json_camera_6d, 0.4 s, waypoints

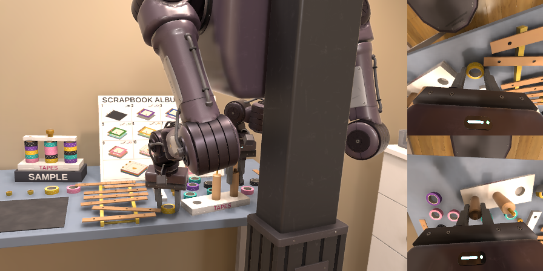R 94 133 1196, -4 97 22, -92 5 -38, 25. L -100 199 1124, 0 88 47, -99 -6 12, 41. Base. Camera 472, 4 -97 -23
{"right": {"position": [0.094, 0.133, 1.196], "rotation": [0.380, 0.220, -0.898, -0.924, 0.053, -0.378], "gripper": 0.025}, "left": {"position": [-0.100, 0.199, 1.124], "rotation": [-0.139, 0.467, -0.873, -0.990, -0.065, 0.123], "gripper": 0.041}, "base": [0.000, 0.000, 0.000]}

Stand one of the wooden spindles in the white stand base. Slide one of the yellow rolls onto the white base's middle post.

{"right": {"position": [0.094, 0.133, 1.196], "rotation": [0.380, 0.219, -0.899, -0.924, 0.052, -0.378], "gripper": 0.042}, "left": {"position": [-0.100, 0.200, 1.124], "rotation": [-0.139, 0.467, -0.873, -0.990, -0.065, 0.123], "gripper": 0.036}, "base": [0.000, 0.000, 0.000]}
